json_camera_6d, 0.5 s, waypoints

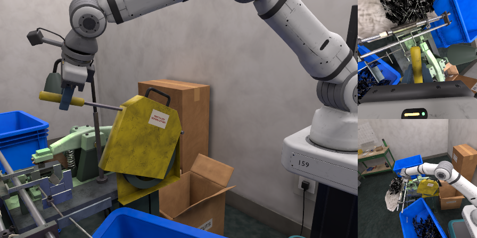R -287 -44 652, -43 76 49, -32 -63 71, 22. Camera 1121, -1 -96 -27
{"arm": {"position": [-0.287, -0.044, 0.652], "rotation": [-0.844, -0.151, -0.515, -0.317, -0.633, 0.706], "gripper": 0.022}}

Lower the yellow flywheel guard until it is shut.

{"arm": {"position": [-0.309, 0.073, 0.665], "rotation": [-0.845, 0.082, -0.528, -0.428, -0.694, 0.579], "gripper": 0.013}}
